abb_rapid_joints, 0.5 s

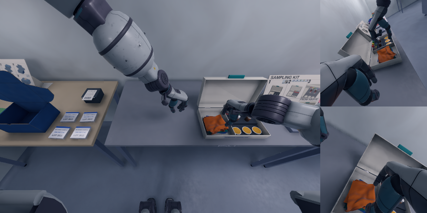R joints 75 89 -83 138 38 -63 73, 477 -376 161, -1 -1 -100, 99 -16 -1, 38, tips 21 18 153, 22 98 155, 9 55 93. L joints 135 9 -147 117 -3 -7 121, 536 -102 166, 0 0 -100, -34 94 0, 21, tips 22 -37 153, 30 -79 155, 6 -78 154. Torso joints 546. Base. Head 0 50. Camera 135 0 671, 64 0 -77, 0 -100 0
T_ROB_R: MoveAbsJ [75.2,88.6,-83.3,138.3,38.4,-63.0,73.1], vmax, fine, tool0;
T_ROB_R: g_MoveTo 37.9;
T_ROB_R: Set_thumb [21.3,17.9,153.3];
T_ROB_R: Set_index [21.7,97.9,155.1];
T_ROB_R: Set_middle [8.7,54.7,93.3];
T_ROB_L: MoveAbsJ [135.4,8.6,-146.5,116.8,-3.3,-6.6,121.2], vmax, fine, tool0;
T_ROB_L: g_MoveTo 20.8;
T_ROB_L: Set_thumb [21.7,-37.3,153.0];
T_ROB_L: Set_index [29.5,-78.5,154.8];
T_ROB_L: Set_middle [5.6,-78.4,154.3];
Set_torso [545.9];
Set_base [0.0,0.0,0.0];
Set_head [0.0,50.0];

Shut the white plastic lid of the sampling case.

T_ROB_R: MoveAbsJ [76.4,93.7,-80.1,133.7,54.3,-48.9,45.8], vmax, fine, tool0;
T_ROB_R: g_MoveTo 37.7;
T_ROB_R: Set_thumb [21.4,17.7,153.3];
T_ROB_R: Set_index [21.7,98.1,155.1];
T_ROB_R: Set_middle [8.7,54.5,92.5];
T_ROB_L: g_MoveTo 20.7;
T_ROB_L: Set_thumb [21.7,-36.6,152.7];
T_ROB_L: Set_middle [6.0,-78.5,155.0];
Set_base [0.1,0.1,0.0];
Set_head [-0.1,50.0];
